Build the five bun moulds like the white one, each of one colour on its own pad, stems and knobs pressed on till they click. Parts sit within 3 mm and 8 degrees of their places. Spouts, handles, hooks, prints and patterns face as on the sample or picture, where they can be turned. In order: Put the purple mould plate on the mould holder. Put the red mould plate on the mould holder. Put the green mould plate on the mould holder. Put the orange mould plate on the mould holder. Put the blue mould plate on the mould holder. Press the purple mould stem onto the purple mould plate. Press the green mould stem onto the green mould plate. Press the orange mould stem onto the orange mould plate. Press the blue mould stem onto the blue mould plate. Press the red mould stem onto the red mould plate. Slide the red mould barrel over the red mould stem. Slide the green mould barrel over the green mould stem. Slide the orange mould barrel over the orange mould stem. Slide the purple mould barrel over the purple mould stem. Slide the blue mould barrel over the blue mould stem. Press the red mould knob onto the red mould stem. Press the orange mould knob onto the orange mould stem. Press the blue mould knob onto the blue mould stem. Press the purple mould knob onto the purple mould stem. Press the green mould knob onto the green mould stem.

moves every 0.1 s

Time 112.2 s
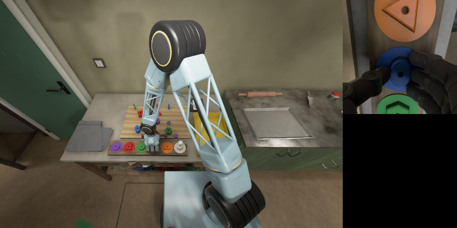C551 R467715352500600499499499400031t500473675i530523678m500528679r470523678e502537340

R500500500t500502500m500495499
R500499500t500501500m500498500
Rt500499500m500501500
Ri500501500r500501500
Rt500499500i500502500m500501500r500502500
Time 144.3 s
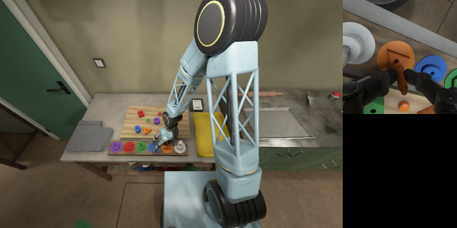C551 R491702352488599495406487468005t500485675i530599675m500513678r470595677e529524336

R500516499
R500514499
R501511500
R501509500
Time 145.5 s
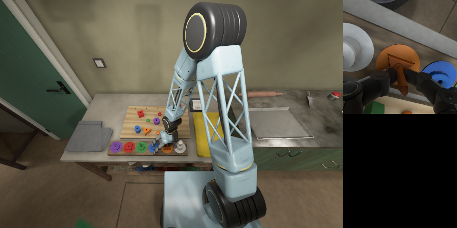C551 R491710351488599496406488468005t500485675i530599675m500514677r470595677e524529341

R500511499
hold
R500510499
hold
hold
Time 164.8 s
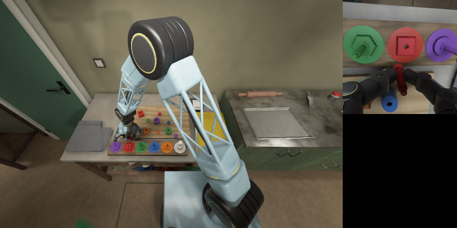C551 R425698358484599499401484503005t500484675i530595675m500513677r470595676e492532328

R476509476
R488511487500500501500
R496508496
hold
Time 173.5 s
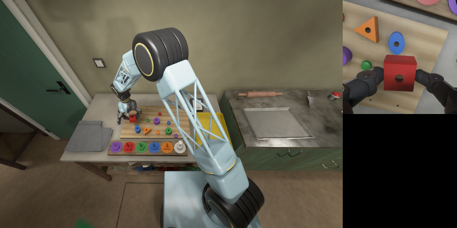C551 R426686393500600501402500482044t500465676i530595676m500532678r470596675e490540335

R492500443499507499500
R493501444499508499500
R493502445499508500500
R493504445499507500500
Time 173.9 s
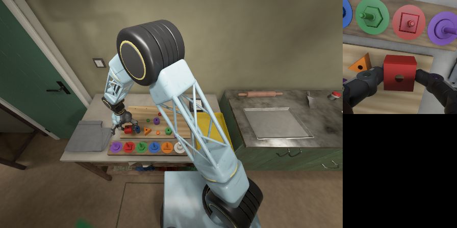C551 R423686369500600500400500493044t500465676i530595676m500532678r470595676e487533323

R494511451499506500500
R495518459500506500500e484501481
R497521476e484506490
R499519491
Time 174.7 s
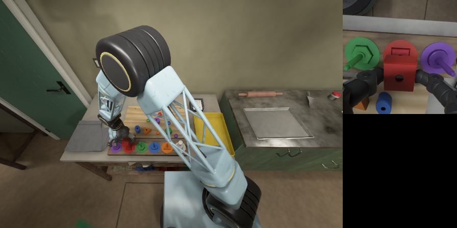C551 R420696352500600500400500501044t500465676i530595676m500532678r470595676e479534317

R500506500
R500512499
R499516499
R499516500
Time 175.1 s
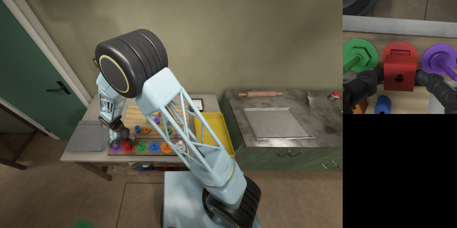C551 R420700352500600500400500501044t500465676i530595676m500532678r470595676e477537318

R501517500
R501517500
R500516500
R500514500
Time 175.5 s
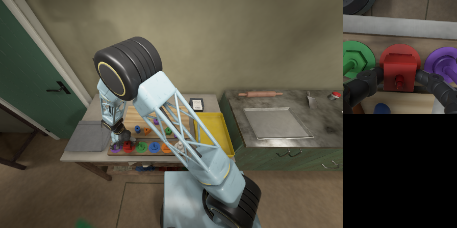C551 R420707352500600499400500501044t500465676i530595676m500532678r470595676e474541320

R500512500
R501510500501500501500
R500506500
hold
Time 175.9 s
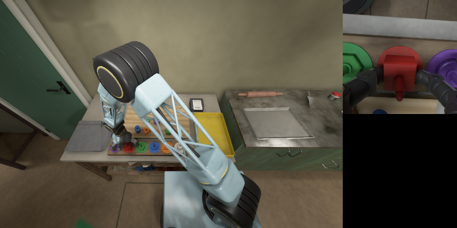C551 R420712352500600500400500501044t500465676i530595676m500532678r470595676e472544321

hold
hold
R501499500t500506499m500491498
R501498500t500499500m500499500
Rm500501500
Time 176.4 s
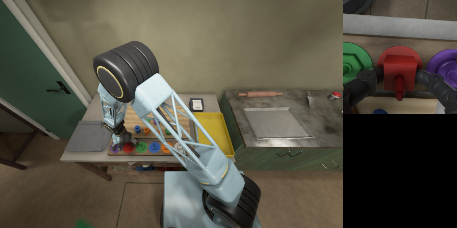C551 R420711352500600500400500501046t500463676i530595676m500533678r470595676e472543321

hold
Rt500499500
Rm500501500
Rt500495500i500502499m500505500r500502499
Rt500493500i500515492m500507500r500514493
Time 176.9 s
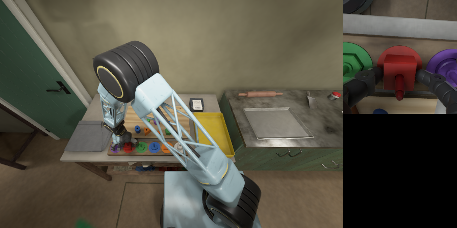C551 R420711352500600500400500501053t500460676i530596676m500537678r470596675e472543321

Rt500495500i500517491m500505500r500520489
Rt500498500i500516490r500516490
R500498500500499500500t500499500i500515490m500502500r500515489
R501489501500498500500t500497500i500512491m500503500r500511491
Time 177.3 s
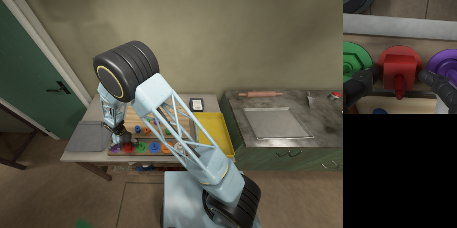C551 R420711352500600500400500500060t500457676i530619662m500541678r470618662e472543321

R502479501500496500500i500509493r500508494
R508467503500490500500t500498500r500504497
R514462506500485499500i500504496
R520467510499483499500i500502498r500501499
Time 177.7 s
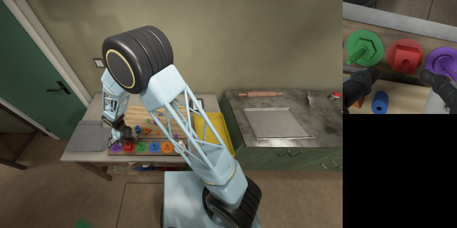C551 R424697354500600501401500484064t500455676i530623659m500542678r470624657e481535320

R523477511499481500500i500502498
R526487512499481500500
R526493512500481500500
R526497512500481500500
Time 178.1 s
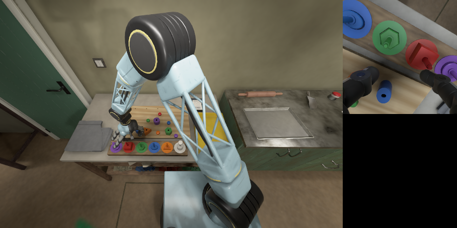C551 R435692359499600500410500457064t500455676i530623659m500543678r470625657e493530324

R526499513500481499500
R527499513500481499500
R527500512499481500500
R527500513499481500500e520498511
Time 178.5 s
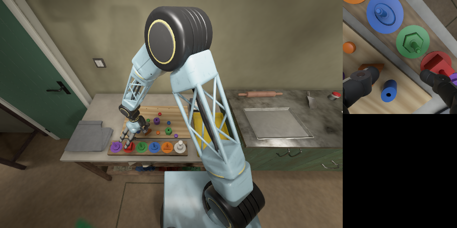C551 R446692364500600500426500433064t500455676i530623659m500543678r470625657e502528329

R527500513500481500500e519498509
R526500511500481500500
R526499512500481500500
R526500513500481500500
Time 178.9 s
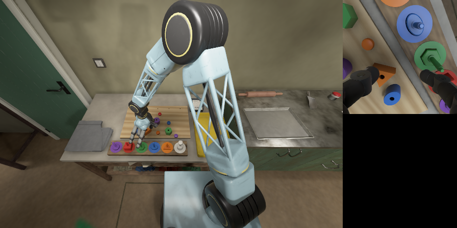C551 R457691369500600500448500415064t500455676i530623659m500543678r470625657e511527333

R526500512500481500500
R526500512500481500500
R528500514500482500500
R530501515500484500500
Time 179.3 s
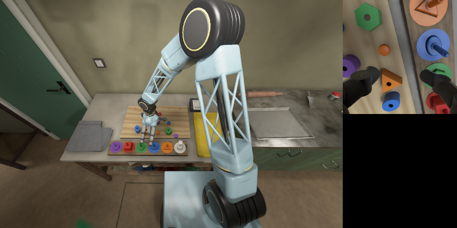C551 R467692374500600500470500405064t500455676i530623659m500543678r470625657e521527337

R535502516500487499500
R542506519
R547512522
R542523520500500500500
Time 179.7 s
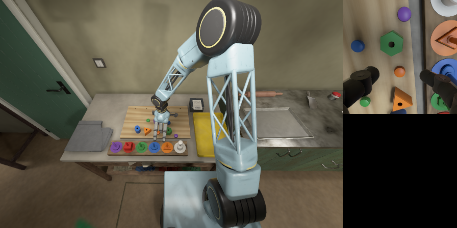C551 R486695383501600500481500402064t500455676i530623659m500543678r470625657e532528342

R533530515
R517529508
R507521503
R501511500
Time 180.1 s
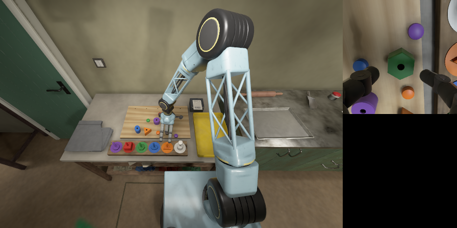C551 R493706386500600500482500402064t500455676i530623659m500543678r470625657e535535349

hold
hold
R499500500i500502498m500499500
R499506499500501500500t500501500i500503497
R498511498500501501500
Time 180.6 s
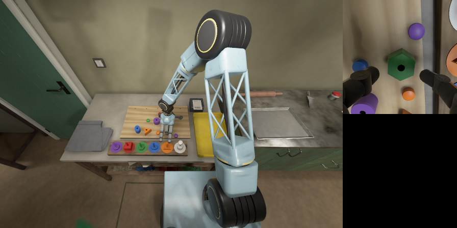C551 R493707386501600500481500402063t500455676i530622659m500542678r470625657e533536350

R499516498
R500517498
R500514499
R499510499
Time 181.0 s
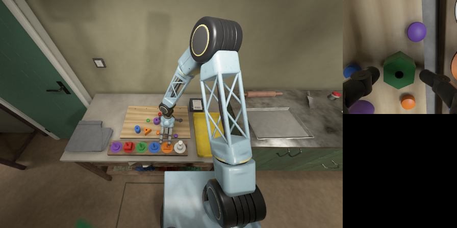C551 R492714385500600500481500402063t500456676i530622659m500542678r470625657e530540354

R500505500
hold
hold
hold
Rt500503500i500502498m500496500
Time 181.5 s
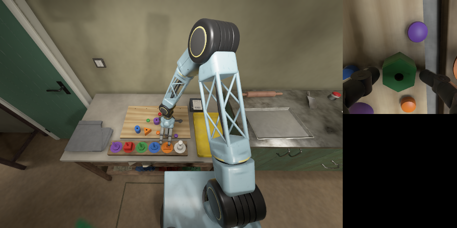C551 R492715385500600500481500402063t500456676i530622659m500542678r470625657e529541354

Rt500507500m500493500
Rt500510500m500490500
Rt500511500m500494500
Rt500504500m500494499r500499501
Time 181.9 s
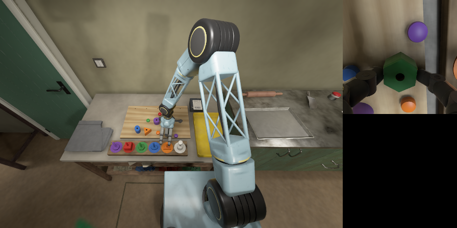C551 R492715385500600500481500402048t500464676i530621660m500535679r470625657e529541354

Rt500505499i500499500m500488497r500493506
Rt500509497i500495504m500481494
Rt500510497i500493505r500492506
R500498500t500513497i500494504m500481495r500492506
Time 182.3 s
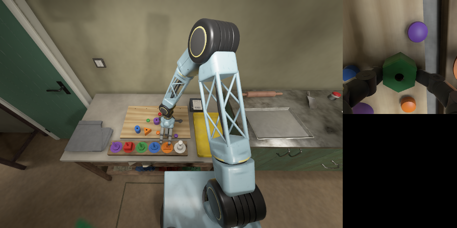C551 R492715385500600500481500402046t500463676i530611668m500533677r470617663e529541354

R500491500i500497502r500492506
R499482500i500499500r500492505e505487489
R497469498r500492505
R493460494500499500500r500492505
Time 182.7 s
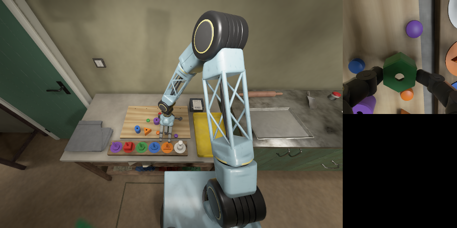C551 R491706384500600500481500402046t500464676i530603673m500533678r470607670e532536350

R486456490500498500500r500492505
R478458485499497500500r500492505
R469465480499497500500
R463473476500497500500
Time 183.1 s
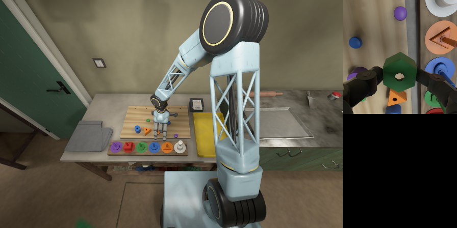C551 R481689377500600500485500401046t500464676i530602674m500533678r470598675e534526338

R459483473500496500500
R457491472499496500500i500506496r500500499
R456497471499496500500
R456500471499496500500r500499500
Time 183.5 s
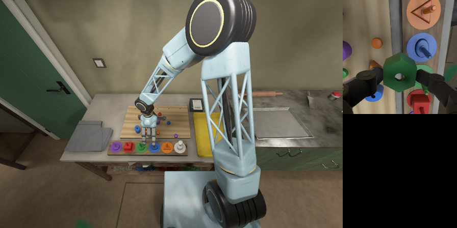C551 R463686366500600500491500400046t500464676i530603673m500533678r470597675e525523333

R456503470500495500500i500505497r500497501
R458506471500496500500
R463513475500496500500
R471519480e470513502
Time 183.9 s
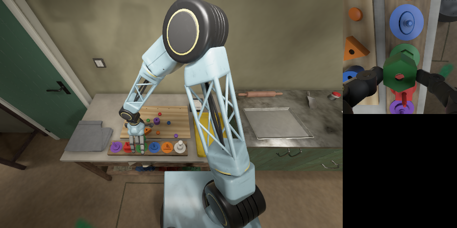C551 R446690355501600500497500400046t500464676i530607671m500533678r470595676e512527333

R484520489e477512504
R495517496500499501500e486510505
R500510500e495505504
Re499502502
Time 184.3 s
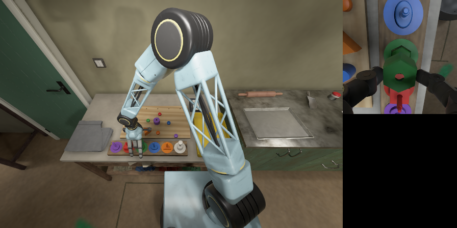C551 R443696353500600500498500400046t500464676i530608671m500533678r470595676e505531334

hold
hold
R500505498
R500511497
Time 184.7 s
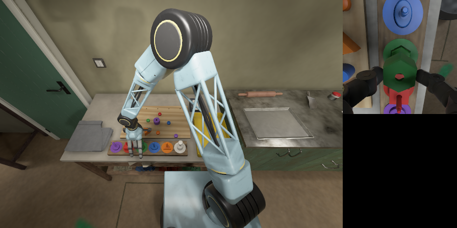C551 R443698352500600500498500400046t500464676i530608671m500533678r470595676e504531335

R500516497500499500500
R500517499
R501517500
R500517500
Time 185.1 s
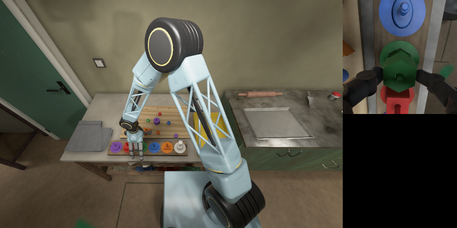C551 R443705352500600500498500400046t500464676i530608671m500533678r470595676e500535337

R500516500
R500515500
R500512500
R500510499
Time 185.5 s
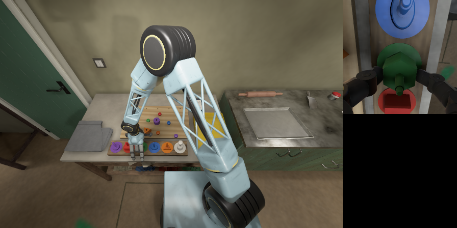C551 R443711352500600500498500400046t500464676i530608671m500533678r470595676e496539339

R500505500
hold
hold
R501500500
hold
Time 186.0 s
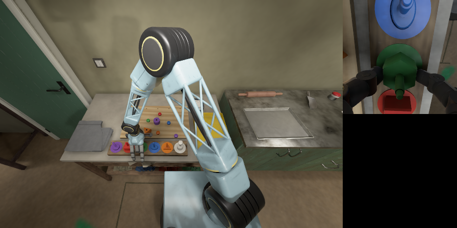C551 R443712352500600500498500400046t500464676i530608671m500533678r470595676e495540339

hold
R500499500t500506498m500490498
Rt500499500m500499500
R500499500m500501500
hold
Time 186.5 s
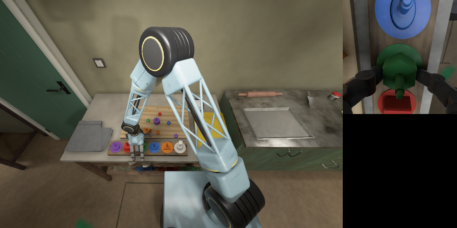C551 R443712352500600500498500400048t500462676i530608671m500534678r470595676e495540339

Rt500499500m500501500
hold
Rt500495500i500501499m500504500r500502499
Rt500494500i500508494m500506500r500515492
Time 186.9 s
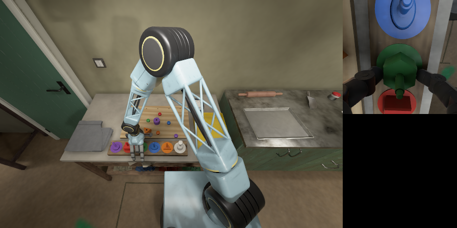C551 R443712352500600500498500400052t500461676i530607671m500536678r470595676e495540339

Rt500496500i500511492m500505500r500517491
R500498500t500499500i500511492m500501500r500516490
R500491500t500497500i500506495m500503500r500515490
R501481501500501500500t500495500i500505495m500505500r500512491
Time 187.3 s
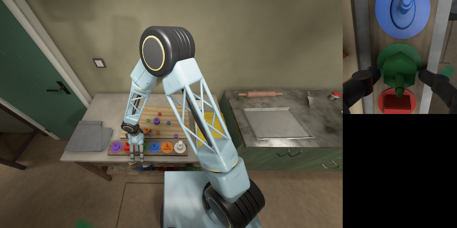C551 R443711352500600500498500400059t500457676i530616664m500540678r470613666e496539339

R502468507500503500500i500507494r500509493
R503459515500505500500i500508493
R505462530500507500500i500505496r500504496
R508473543500509500500r500502498e523493504
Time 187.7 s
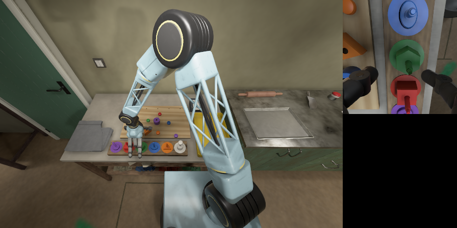C551 R444695359500600501492500400068t500453676i530624657m500545678r470623658e507531337

R509490552500511500500r500502498
R509504553500512500500
R509521545500510500500
R507533533500507500500
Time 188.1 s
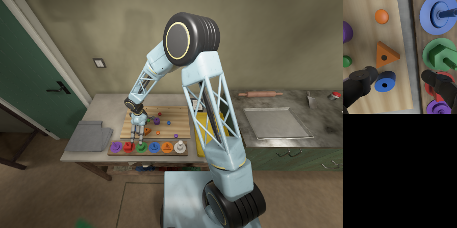C551 R448696379500600500476500403069t500453676i530625657m500545678r470623659e511536344

R504533518501504500500
R501525506501502500500
R500513500501501500500
hold
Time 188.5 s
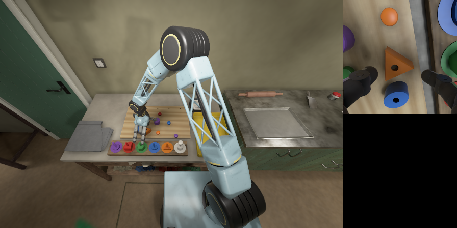C551 R449707384500600500472500404069t500453676i530625657m500545678r470623659e508544350

hold
hold
R499506500t500501500m500499500
R499512499
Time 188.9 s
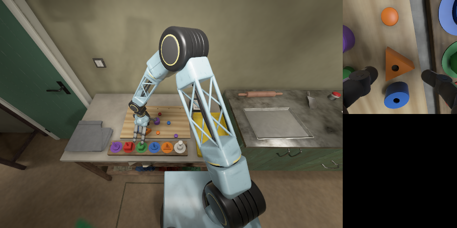C551 R449707384500600500472500404069t500453676i530625657m500545678r470623659e507544350

R499516499
R499517499
R499514500
R500510500
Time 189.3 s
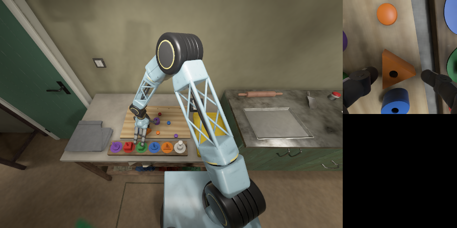C551 R448713384500600499472499404068t500453676i530627655m500544678r470623659e505548353

hold
hold
Ri500495504
Ri500495505
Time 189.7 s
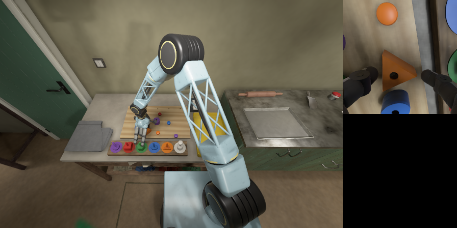C551 R448714384500600497473497404068t500453676i530628654m500544678r470623659e506550355

Rt500502500i500496504m500498500r500502498
R500505498503500500500t500505500m500495500
R499506497t500509500i500496503m500492500
Rt500511500m500490500
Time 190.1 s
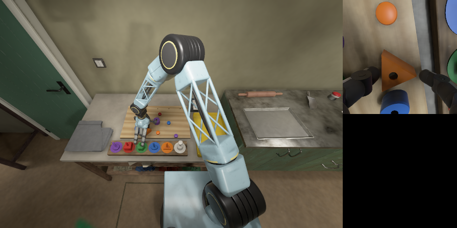C551 R448715384499600496473496404059t500457676i530628654m500540678r470622660e507551355

Rt500502500m500497500
R500505498505501499500t500505499i500496504m500492498r500501499
Rt500509498i500492507m500484496r500497503
Rt500512497i500488510m500482495r500493506
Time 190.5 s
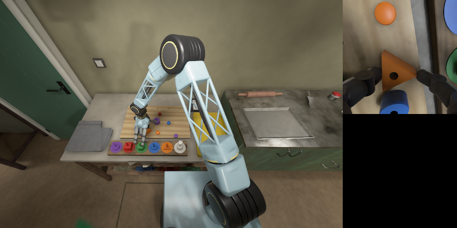C551 R448715383500600495473495404051t500461676i530626655m500536678r470620661e507551356

Ri500489510r500491507
R501504499t500513497i500487511m500482496r500492506
R501498499506502499500r500494504
R501488499r500495503
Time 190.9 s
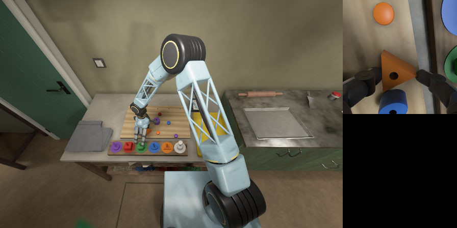C551 R448714383499600495473495404050t500462676i530623658m500535677r470612668e508550356

R503473496506504500500i500488509r500495503
R507460493505507500500i500491507r500494504
R514454486503510500500r500494503
R520456481502513500500
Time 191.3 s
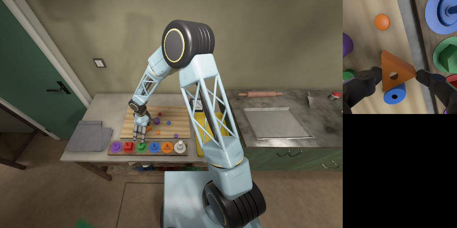C551 R451699380499600500463500407050t500462676i530607671m500535678r470604673e511537345

R527466477501516500500
R531475473500518500500i500501499r500496502
R534486472499518500500r500495502
R534494472499518500500
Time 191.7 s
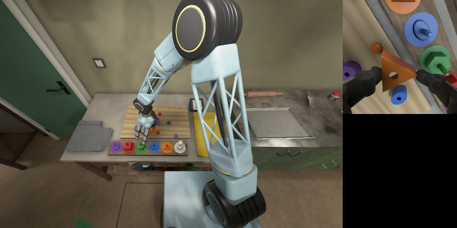C551 R462688371499600501444500417050t500462676i530605672m500535678r470600674e518523331

R535499472500518500500r500496502
R534502472500518500500e504485477
R535504472500518501500e503488480
R534507473499517501500
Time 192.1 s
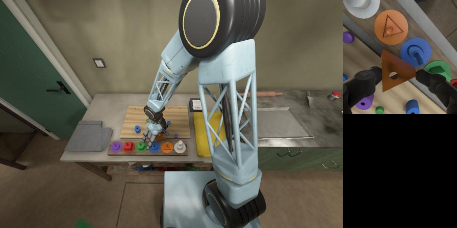C551 R476688359498600502424500435050t500462676i530603673m500535678r470595676e520517321

R531513476500516500500
R525519480500514500500
R514521488
R506518497499502499500
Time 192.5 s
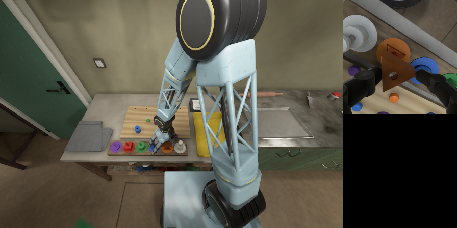C551 R488696349497600503412498453050t500462676i530603674m500535678r470595676e518517321

R501511501
hold
hold
hold
